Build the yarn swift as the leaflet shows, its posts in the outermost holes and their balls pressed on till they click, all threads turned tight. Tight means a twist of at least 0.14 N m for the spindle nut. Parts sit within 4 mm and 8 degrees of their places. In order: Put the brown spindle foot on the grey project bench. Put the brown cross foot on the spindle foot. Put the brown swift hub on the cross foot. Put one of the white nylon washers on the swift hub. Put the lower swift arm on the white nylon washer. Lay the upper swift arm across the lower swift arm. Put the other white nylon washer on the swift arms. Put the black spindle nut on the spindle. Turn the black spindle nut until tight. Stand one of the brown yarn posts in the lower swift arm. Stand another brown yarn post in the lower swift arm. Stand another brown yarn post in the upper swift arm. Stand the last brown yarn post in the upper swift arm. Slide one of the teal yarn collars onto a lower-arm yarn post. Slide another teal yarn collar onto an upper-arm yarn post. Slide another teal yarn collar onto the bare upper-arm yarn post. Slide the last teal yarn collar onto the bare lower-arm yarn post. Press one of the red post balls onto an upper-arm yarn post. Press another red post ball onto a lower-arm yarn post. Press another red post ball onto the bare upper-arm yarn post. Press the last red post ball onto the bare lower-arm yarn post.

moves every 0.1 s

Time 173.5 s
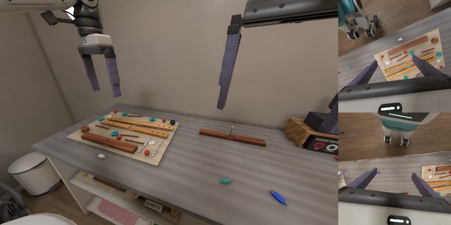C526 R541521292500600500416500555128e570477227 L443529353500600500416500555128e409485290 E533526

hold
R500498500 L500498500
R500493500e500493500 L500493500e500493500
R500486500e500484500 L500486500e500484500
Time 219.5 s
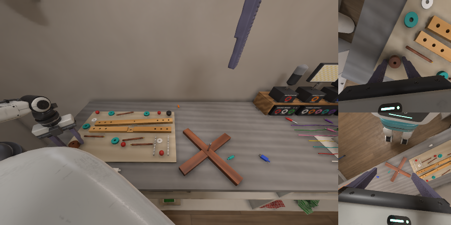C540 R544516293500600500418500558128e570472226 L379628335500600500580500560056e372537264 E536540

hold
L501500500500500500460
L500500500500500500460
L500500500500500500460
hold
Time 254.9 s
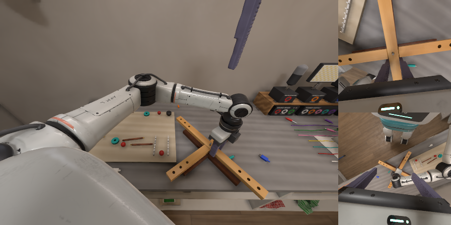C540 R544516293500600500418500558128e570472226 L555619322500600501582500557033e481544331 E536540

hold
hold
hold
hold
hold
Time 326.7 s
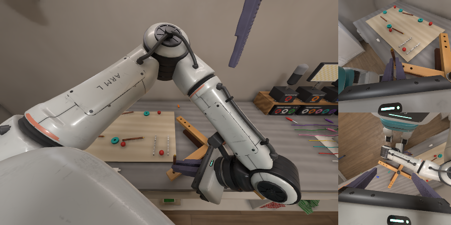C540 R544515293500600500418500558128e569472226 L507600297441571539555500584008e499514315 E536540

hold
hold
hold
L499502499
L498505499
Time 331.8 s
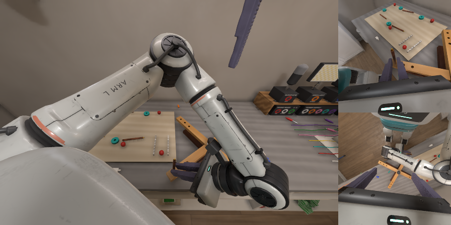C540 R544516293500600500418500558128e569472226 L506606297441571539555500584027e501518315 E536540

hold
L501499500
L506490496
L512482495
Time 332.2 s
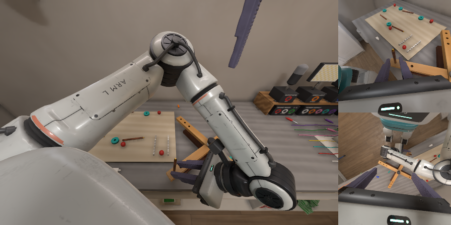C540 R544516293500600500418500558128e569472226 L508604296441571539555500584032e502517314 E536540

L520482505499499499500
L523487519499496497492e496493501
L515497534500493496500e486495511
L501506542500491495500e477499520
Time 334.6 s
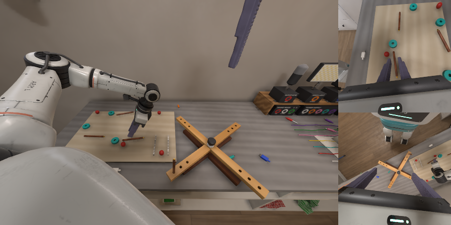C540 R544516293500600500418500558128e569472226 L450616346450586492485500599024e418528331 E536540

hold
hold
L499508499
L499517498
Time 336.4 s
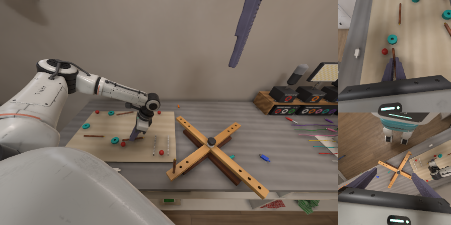C540 R544515293500600500418500558128e569472226 L450626346450586493485500599008e419534332 E536540

L501488500
L505477500501499499500
L523475502505497495500
L540478503510496491500
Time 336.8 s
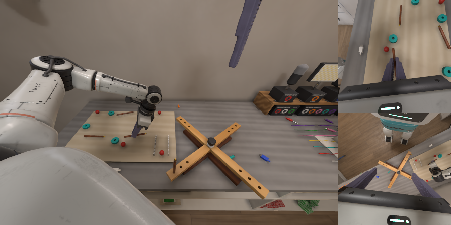C539 R544515293500600500418500558128e570472226 L457618346455589497482495598008e419531331 E536540

L550480504513495489500
L552481504513494488500
L552483504512494488500e519487505
L552484504512494488500
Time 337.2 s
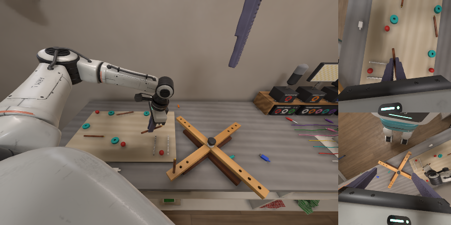C540 R544515293500600500418500558128e569472226 L479609348471595512471480594008e426526334 E536540

L552484504512494487500
L552485505512494486500
L552487504511494486500
L553489504511494486500
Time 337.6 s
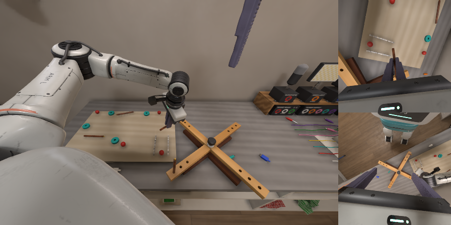C540 R544515293500600500418500558128e569472226 L503603350488596527457471586008e436523336 E536540

L553490504511494486500e525495503
L552491504510494485500e525496502
L552492505510494485500e526497501
L552493504510494485500e528498500
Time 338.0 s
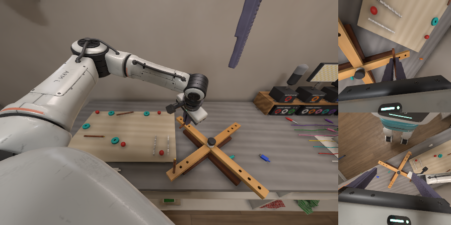C540 R544516293500600500418500558128e570472226 L526599352505591541443469576008e448522337 E536540

L552494504509495485500
L552494504509495484500
L551496504509495483500
L551497504509495483500
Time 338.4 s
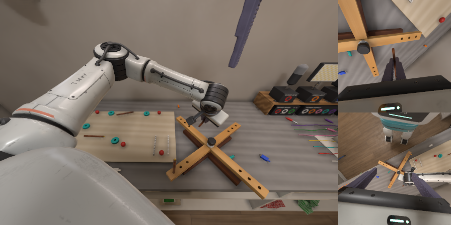C540 R544516293500600500418500558128e569472226 L549597354522581554430474567008e462524336 E536540

L552498504508496484500
L552500503508496484500e533513493
L551501503508496483500e533513491
L550502504508497483500
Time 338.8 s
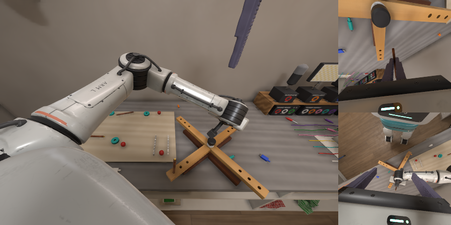C540 R544516293500600500418500558128e569472226 L572597355536567565421486559008e477529333 E536540

L549504504507497483500
L546504503506497484500
L536503502505498487500
L525502502504499491500e517513490
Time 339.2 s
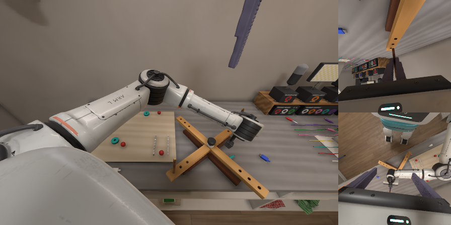C540 R544516293500600500418500558128e569472226 L590599356546552571417498555008e489539327 E536540

L514503504502500495500e510506494
L507503506
L503502506
L502502504
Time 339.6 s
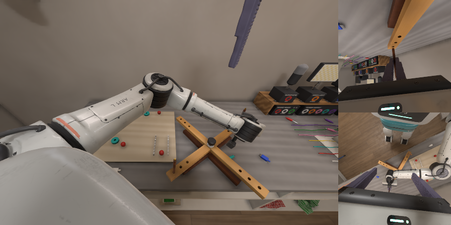C540 R544516293500600500418500558128e569472226 L593600358548550572417500555008e492541326 E536540

hold
L501501501
hold
hold
hold
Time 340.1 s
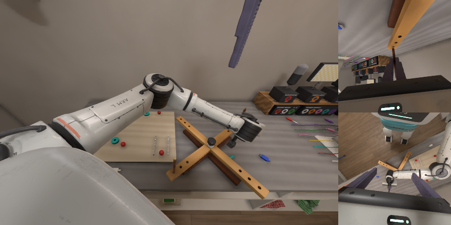C540 R544516293500600500418500558128e569472226 L594600359548550572417500555008e492541325 E536540

L500502502
L500504503
L500506502
L500506500
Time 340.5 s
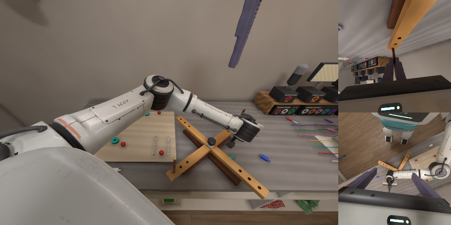C540 R544516293500600500418500558128e569472226 L594602359548550572417500555008e492542325 E536540

L500504500501500500500
L499502500
L499502500
L499502499
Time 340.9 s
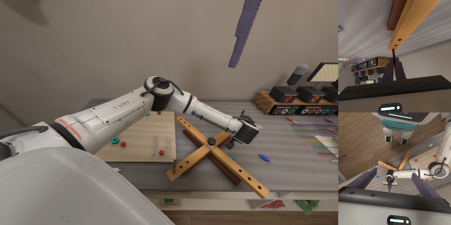C540 R544516293500600500418500558128e569472226 L593603359548550572417499555008e492543325 E536540

L500502499
L501502500
L501502501
L500503501
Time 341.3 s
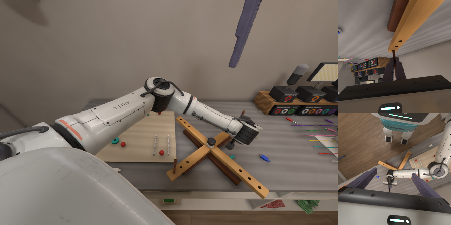C540 R544516293500600500418500558128e569472226 L594604359548550572417499555008e493544325 E536540

hold
hold
hold
hold
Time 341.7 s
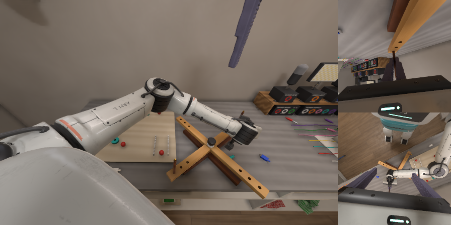C540 R544516293500600500418500558128e569472226 L594604359548550572417499555008e493544325 E536540

hold
hold
hold
hold
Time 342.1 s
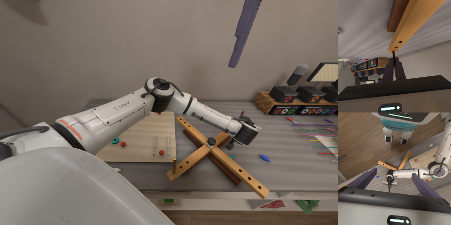C540 R544516293500600500418500558128e569472226 L594604359548550572417499555008e493544325 E536540

hold
L500502500
L500504500500500500524
hold
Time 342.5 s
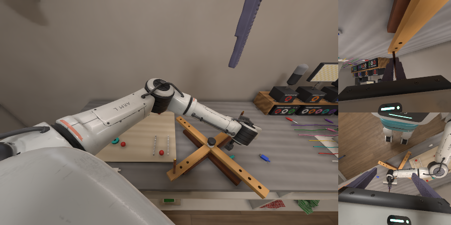C540 R544516293500600500418500558128e569472226 L594605359547550572417499555008e493545325 E536540

hold
hold
hold
hold
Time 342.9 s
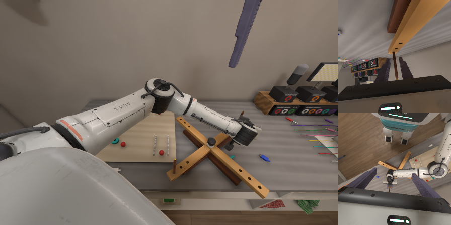C540 R544516293500600500418500558128e569472226 L594605359548550572417499555032e493545325 E536540

L499499498
L495492493
L489486488e492487506
L477486486499501503500e486482510
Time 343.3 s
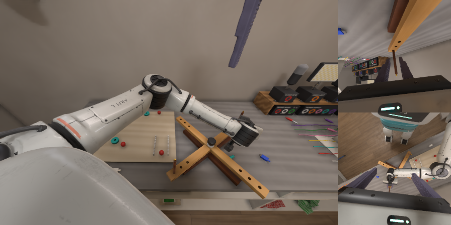C540 R544516293500600500418500558128e569472226 L591602356548550572417500555032e491542326 E536540

L464491489498501508500e478482514
L454498494497502511500e471483515
L448504498496502514500e466482515
L445506501496503515500e463485514
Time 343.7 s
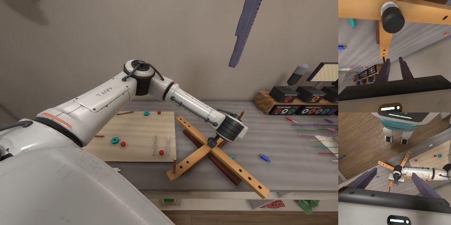C540 R544515293500600500418500558128e569472226 L569600353540561568420488559032e479534332 E536540

L444507500496503515492e462486512
L444507500496503515500e463485509
L444508500495503515500e461486507
L444506501495504514500e461487504
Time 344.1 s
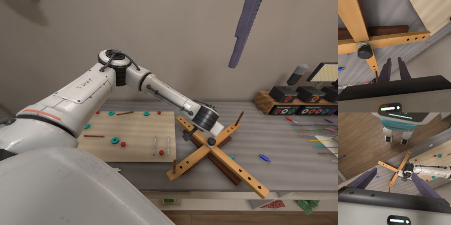C540 R544516293500600500418500558128e569472226 L548603353531571563426477564024e462528337 E536540

L443506500495504514500
L443506500495504515500
L444506500494504515500
L444506500494505514500
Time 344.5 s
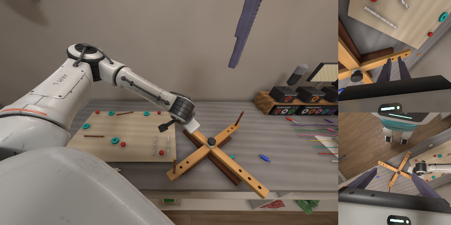C540 R544516293500600500418500558128e569472226 L520606353518582554438467572024e443525337 E536540

L444506500494505514500e458494493
L444505500494505513500e459496490
L444505499494505513500e460500488
L444505499493505513500e461505486
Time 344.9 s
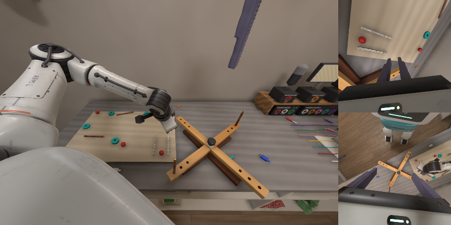C540 R544516293500600500418500558128e570472226 L499608352507588546450463578024e423524332 E536540

L445505500493505513500e460513484
L444505500493505513500
L444504499493505513500
L445503499493506512500
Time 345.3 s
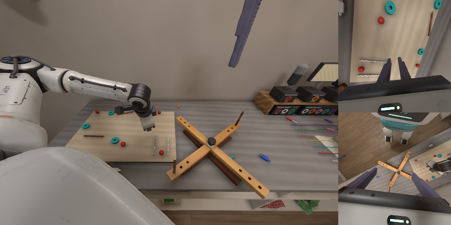C540 R544515293500600500418500558128e569472226 L471610352492593535466465587024e405529324 E536540

L444504499492506512500
L444504500492505512500
L445504500492505512500
L444504500492506512500
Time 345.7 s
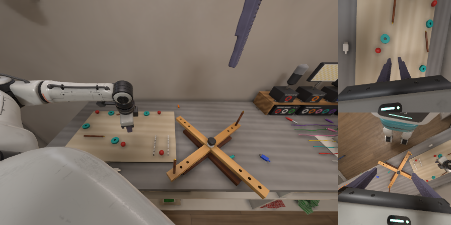C540 R544515293500600500418500558128e569472226 L449611351480595525477470593024e392537312 E536540

L444503499492506512500
L444503499491506512500
L445503500491506511500
L445503500491506511500
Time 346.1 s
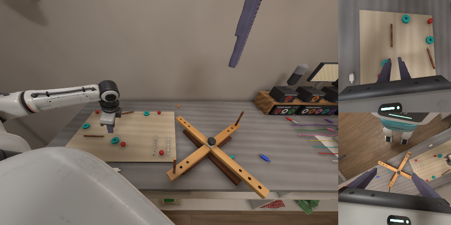C540 R544515293500600500418500558128e569472226 L422613351465593513492483598024e384543301 E536540

L445502499491506511500
L446502499491505510500
L450502500491505509500
L461502500492504508500
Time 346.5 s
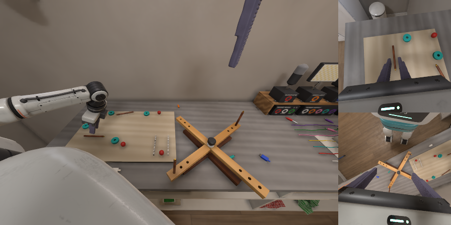C540 R544515293500600500418500558128e569472226 L399614350453588504501496600024e380545294 E536540

L473501500495503506500
L486502500
L495504500
L500504500
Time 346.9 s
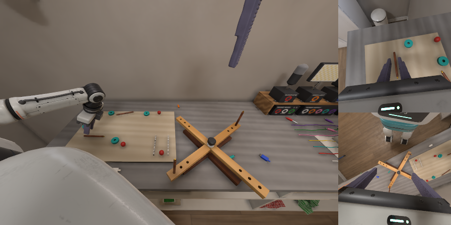C540 R544515293500600500418500558128e569472226 L393615350450587502503500600024e379544292 E536540

L501502500
hold
hold
L501509500499500500500
L502517501
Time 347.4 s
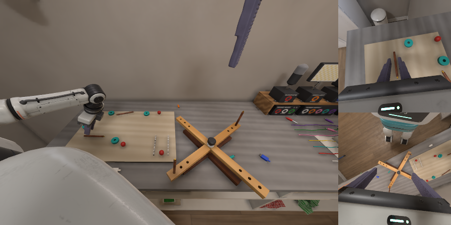C539 R544515293500600500418500558128e569472226 L394617350450587502503500600024e379544293 E536540

L501520501
L500520500
L501516500
L501510500
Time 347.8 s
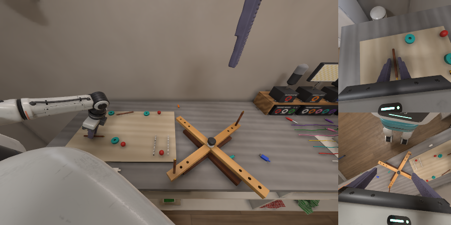C540 R544515293500600500418500558128e569472226 L394625350450586501503500600024e381543296 E536540

L500505500
hold
hold
L500500500500500500476
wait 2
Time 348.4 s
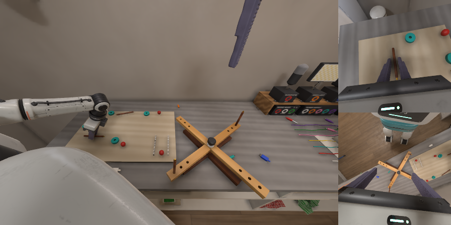C540 R544515293500600500418500558128e569472226 L394626350450586501503500600024e381543297 E536540

hold
hold
hold
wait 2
L500489500
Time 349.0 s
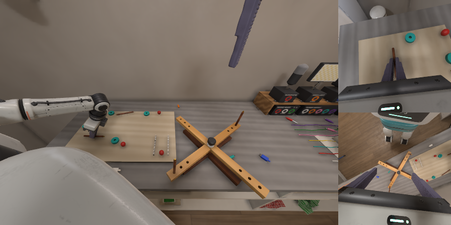C540 R544515293500600500418500558128e569472226 L394626350450586501503500600008e381543297 E536540

L504478498499501499500
L521478492495503497500
L539482487490505496500
L548484485488506494500
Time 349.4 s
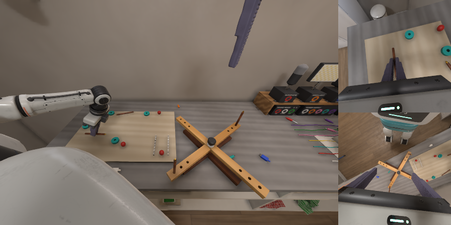C539 R544515293500600500418500558128e569472226 L403618347453588497508507599008e382542298 E536540

L549485483488506493500
L549486482488506493500
L550486482488507492500
L551487482488507492500
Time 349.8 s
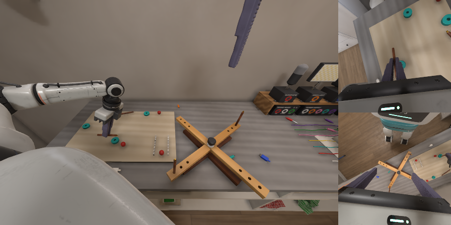C540 R544515293500600500418500558128e569472226 L425611340462591486520523595008e388539308 E536540

L551488482488506492500
L550489482488506491500e524488523
L551489482489507490500e524486521
L551489483489507490500
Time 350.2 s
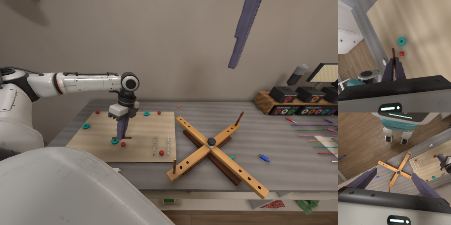C540 R544516293500600500418500558128e570472226 L447606332471592473533536587008e399534319 E536540

L551490483489507490500
L551491482489506490500
L551492482490506490500
L552493482490506489500
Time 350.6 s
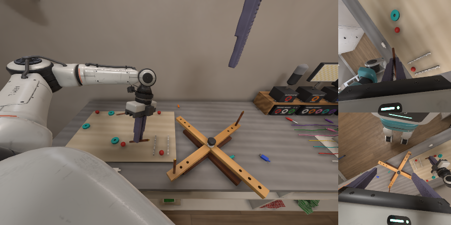C540 R544516293500600500418500558128e569472226 L467602325480590462546543578008e412531328 E536540

L552493482490507488500e530494514
L552494483491506488500
L552494483491506488500
L552495482491506488500
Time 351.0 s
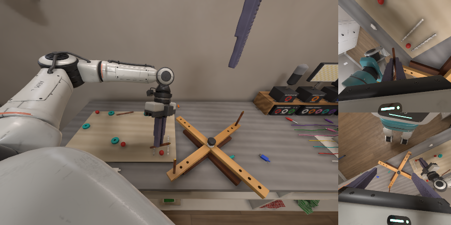C540 R544516293500600500418500558128e569472226 L490599317490587451561544566008e426530334 E536540

L552496483491506488500
L551496483492506488500e533506507
L551497482492505487500e532505505
L552498482492505487500
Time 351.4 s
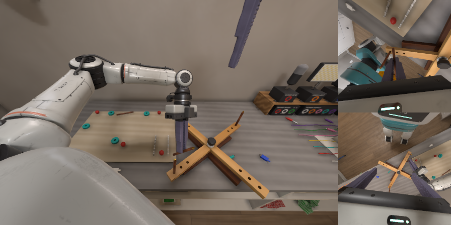C540 R544516293500600500418500558128e569472226 L513597309499580440574540553008e442533338 E536540

L552499483492505487500
L552500483493505487500
L551500483493504486500e536514498
L551501483493504486500
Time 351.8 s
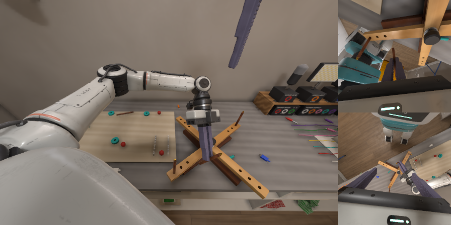C540 R544516293500600500418500558128e569472226 L536597301508571430585531542008e459539338 E536540

L551502484493504486500
L552503483493504486500
L551503483494503486500e538519486
L549504484495503486500e537514484
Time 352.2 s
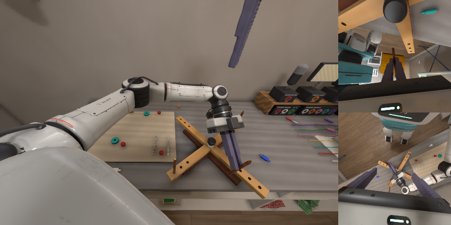C540 R544516292500600500418500558128e569472226 L562598292518559421594515532008e476549333 E536540

L546504486495502487500
L536504489496502490500
L525502492497501492500
L514503493
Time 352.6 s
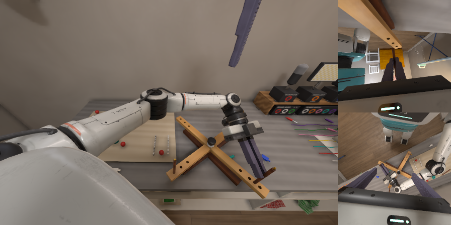C540 R544515293500600500418500558128e569472226 L578598287524550417596501528008e490554325 E536540

L505503494e502508496
L501502496
L500502497
L500502498
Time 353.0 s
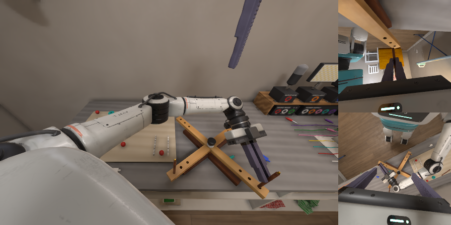C540 R544516292500600500418500558128e570472226 L579600285525550417596500529008e490557324 E536540

L501501498
hold
hold
hold
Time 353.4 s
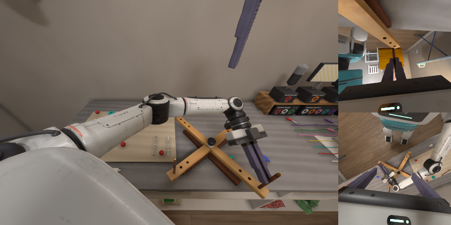C540 R544516293500600500418500558128e570472226 L580600284525550417596501529008e491557324 E536540

L503502501
L506503501501500499500
L505505500
L502506501
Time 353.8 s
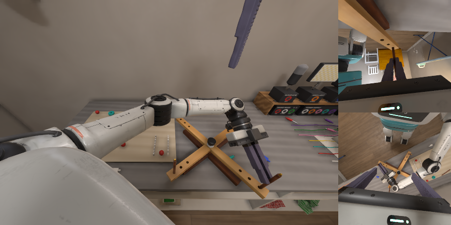C540 R544516293500600500418500558128e569472226 L581602285525550417596499528008e492557322 E536540

L500505501
L499502501
L499501501
L500502501
